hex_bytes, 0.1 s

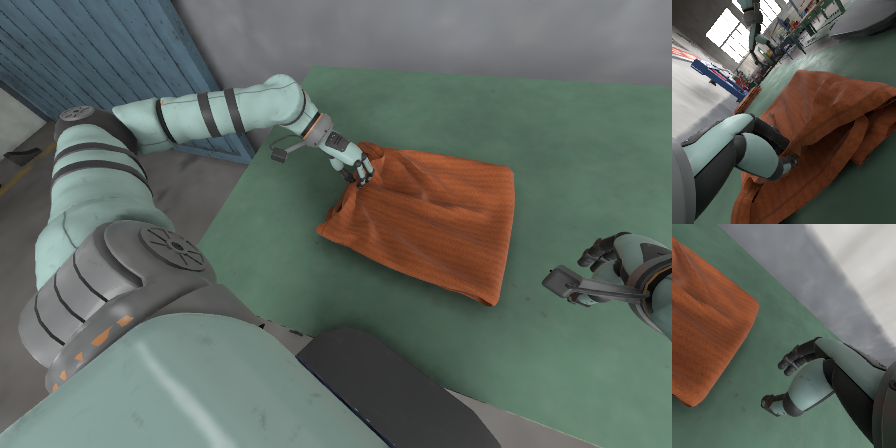R 260 345 96, 0 100 0, 63 0 77, 40, tips 13 13 104, 18 66 105, 4 66 105. L -14 426 344, 19 98 -9, -88 21 42, 1, tips 14 -34 103, 18 -47 104, 4 -48 104. Base. Head 38 50. Camera 468, -12 86 50, 99 14 0

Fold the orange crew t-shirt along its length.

80080080080080080080180080080080080080080080080080180A80E7C9803800FFF800800800800800800800800800800800800800800
